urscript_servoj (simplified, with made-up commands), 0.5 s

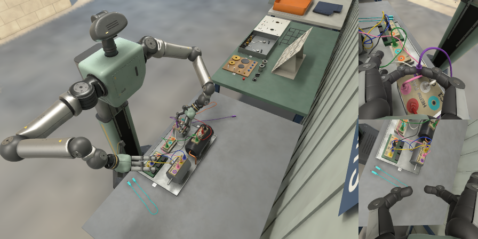R joints 81 93 -71 125 -67 24 101, 431 -321 325, 24 52 -82, 81 36 47, 22, tips 0 -20 129, 23 103 129, 0 19 131, -23 102 129. L joints 45 57 -72 102 -67 30 97, 328 138 104, -42 -73 -54, -86 51 -1, 6, tips 0 14 129, 23 -78 145, 0 -10 131, -23 -77 145. Torso joints 820. Base. Camera 905 -640 1247, -38 54 -75, 84 55 -4
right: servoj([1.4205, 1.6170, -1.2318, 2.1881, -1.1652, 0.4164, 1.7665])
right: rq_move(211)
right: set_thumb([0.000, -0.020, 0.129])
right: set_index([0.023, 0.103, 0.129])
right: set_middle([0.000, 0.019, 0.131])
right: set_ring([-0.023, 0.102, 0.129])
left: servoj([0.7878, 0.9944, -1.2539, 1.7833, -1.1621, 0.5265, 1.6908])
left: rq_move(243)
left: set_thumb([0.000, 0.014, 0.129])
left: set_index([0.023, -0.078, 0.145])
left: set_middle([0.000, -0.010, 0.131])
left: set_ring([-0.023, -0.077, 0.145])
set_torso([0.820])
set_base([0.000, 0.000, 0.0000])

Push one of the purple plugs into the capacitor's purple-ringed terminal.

right: servoj([1.4206, 1.6152, -1.2316, 2.1868, -1.1664, 0.4163, 1.7668])
right: set_ring([-0.023, 0.103, 0.129])
left: servoj([0.7758, 0.9761, -1.2696, 1.7428, -1.1572, 0.5209, 1.6572])
left: rq_move(255)
left: set_thumb([0.000, 0.001, 0.121])
left: set_index([0.023, -0.077, 0.145])
left: set_middle([0.000, 0.010, 0.118])
set_base([0.000, 0.000, 0.0001])
